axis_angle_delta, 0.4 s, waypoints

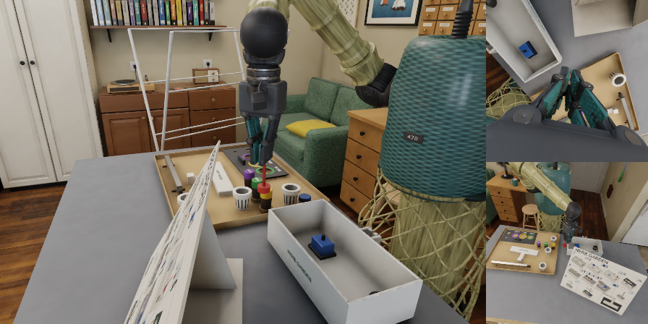R 779 -27 1071, -1 0 -100, 47 -89 0, 6. Base. Camera 1183 454 1317, -55 -74 -39, -80 59 0

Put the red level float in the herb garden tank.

position: -0.7 15.1 1.0; rotation: 0.00 -0.02 -1.00 11.6; gripper: 0.0
base: 0.0 0.0 0.0
